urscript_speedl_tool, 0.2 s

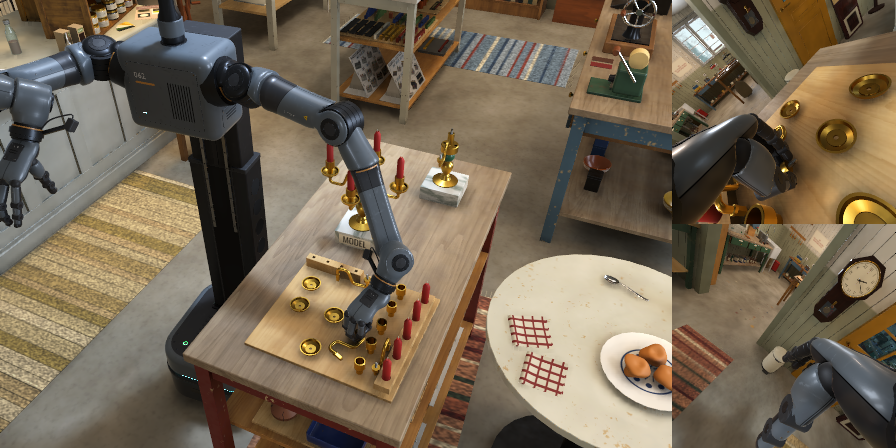R -646 779 1023, 0 100 0, -35 0 -94, 96, tips 17 -13 122, 29 106 123, 6 107 125, -18 107 121. L 54 1178 1017, -4 100 0, 70 3 72, 14, tips 17 -29 123, 25 -61 125, 6 -59 125, -13 -40 66. Base. Camera 1205, 0 63 78, 100 0 0

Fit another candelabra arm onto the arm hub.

speedl(in_tool([0.000, 0.000, 0.000, 0.00, 0.00, 0.00]), a=5) # right
rq_move(0) # right
set_thumb([0.000, 0.000, 0.000]) # right
set_index([0.000, 0.000, 0.000]) # right
set_middle([0.000, 0.000, 0.000]) # right
set_ring([0.000, 0.000, 0.000]) # right
speedl(in_tool([0.000, 0.000, 0.000, 0.00, 0.00, 0.00]), a=5) # left
rq_move(255) # left
set_thumb([0.002, -0.017, -0.005]) # left
set_index([0.000, 0.008, -0.002]) # left
set_middle([0.000, 0.008, -0.003]) # left
set_ring([0.001, -0.002, -0.009]) # left
set_base([0.000, 0.000, 0.00])
